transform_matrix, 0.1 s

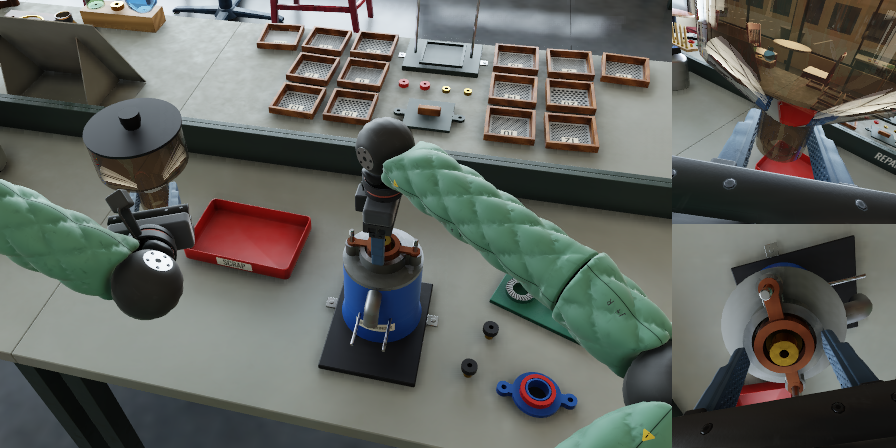R 814 -143 211, 0 0 -100, -100 -6 0, 74. L 668 180 371, 86 48 -16, 49 -87 0, 47. Base. Camera 102 -318 1016, 65 24 -72, 31 -95 -4
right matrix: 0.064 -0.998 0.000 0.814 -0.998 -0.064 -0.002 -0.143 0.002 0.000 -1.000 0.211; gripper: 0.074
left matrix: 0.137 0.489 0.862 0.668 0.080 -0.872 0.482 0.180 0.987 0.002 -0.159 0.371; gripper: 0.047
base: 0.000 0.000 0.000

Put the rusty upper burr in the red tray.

right matrix: 0.063 -0.998 0.000 0.814 -0.998 -0.063 -0.001 -0.143 0.001 0.000 -1.000 0.209
left matrix: 0.136 0.489 0.862 0.668 0.079 -0.872 0.482 0.180 0.988 0.003 -0.157 0.371; gripper: 0.037
base: 0.000 0.000 -0.001
